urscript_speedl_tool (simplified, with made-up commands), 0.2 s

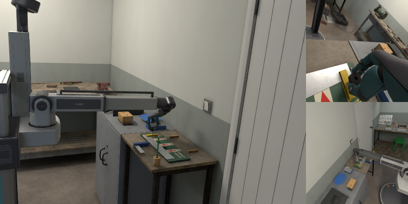R 43 666 1906, -1 100 0, -86 -1 51, 26, tips 15 26 122, 24 66 123, 6 68 123, -8 28 65, -17 31 57. Base. Camera 739, 2 24 97, 100 -7 0

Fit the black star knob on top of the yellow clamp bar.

speedl(in_tool([-0.015, 0.004, 0.008, 0.00, 0.00, 0.00]), a=5)
rq_move(224)
set_thumb([0.000, 0.000, 0.000])
set_index([0.000, 0.000, 0.000])
set_middle([0.000, 0.000, 0.000])
set_ring([0.000, 0.000, 0.000])
set_little([0.000, 0.000, 0.000])
set_base([0.000, 0.000, 0.00])
